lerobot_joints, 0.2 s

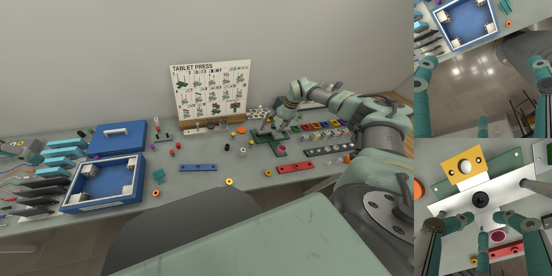R joints 73 66 -87 67 -118 89 -56, 481 -569 116, 0 -1 -100, -86 -50 1, 34, tips 0 -24 146, 22 13 146, -21 13 147. L joints 132 67 -96 122 -111 138 -83, 330 329 451, 0 0 -100, 0 -100 0, 142, tips 0 82 147, 71 -41 147, -71 -41 147. Torso joints 472. Base. Camera 99 -24 682, 59 -20 -78, -31 -95 0
{"right_j1.pos": 72.7, "right_j2.pos": 66.2, "right_j3.pos": -87.3, "right_j4.pos": 66.8, "right_j5.pos": -118.1, "right_j6.pos": 89.4, "right_j7.pos": -56.0, "right_grip.pos": 24, "right_thumb_x.pos": 0.0, "right_thumb_y.pos": -24.2, "right_thumb_z.pos": 146.3, "right_index_x.pos": 22.2, "right_index_y.pos": 13.3, "right_index_z.pos": 146.1, "right_middle_x.pos": -21.0, "right_middle_y.pos": 12.9, "right_middle_z.pos": 146.8, "left_j1.pos": 131.5, "left_j2.pos": 66.8, "left_j3.pos": -96.0, "left_j4.pos": 122.3, "left_j5.pos": -110.7, "left_j6.pos": 137.9, "left_j7.pos": -82.6, "left_grip.pos": 100, "left_thumb_x.pos": 0.0, "left_thumb_y.pos": 82.0, "left_thumb_z.pos": 146.6, "left_index_x.pos": 71.1, "left_index_y.pos": -41.1, "left_index_z.pos": 146.5, "left_middle_x.pos": -71.1, "left_middle_y.pos": -41.0, "left_middle_z.pos": 146.5, "t1.pos": 471.9, "forward.pos": 0.0, "left.pos": 0.0, "turn_left.pos": 0.0}

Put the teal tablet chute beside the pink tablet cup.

{"right_j1.pos": 70.7, "right_j2.pos": 76.4, "right_j3.pos": -85.6, "right_j4.pos": 88.3, "right_j5.pos": -121.2, "right_j6.pos": 90.3, "right_j7.pos": -30.6, "right_grip.pos": 29, "right_thumb_x.pos": 0.0, "right_thumb_y.pos": -27.2, "right_thumb_z.pos": 146.3, "right_index_x.pos": 23.2, "right_index_y.pos": 13.3, "right_index_z.pos": 146.1, "right_middle_x.pos": -24.0, "right_middle_y.pos": 13.9, "right_middle_z.pos": 146.8, "left_j1.pos": 131.5, "left_j2.pos": 66.8, "left_j3.pos": -96.0, "left_j4.pos": 122.2, "left_j5.pos": -110.7, "left_j6.pos": 137.9, "left_j7.pos": -82.7, "left_grip.pos": 100, "left_thumb_x.pos": 0.0, "left_thumb_y.pos": 82.0, "left_thumb_z.pos": 146.6, "left_index_x.pos": 71.1, "left_index_y.pos": -41.1, "left_index_z.pos": 146.5, "left_middle_x.pos": -71.1, "left_middle_y.pos": -41.0, "left_middle_z.pos": 146.5, "t1.pos": 471.9, "forward.pos": 0.0, "left.pos": 0.1, "turn_left.pos": 0.0}
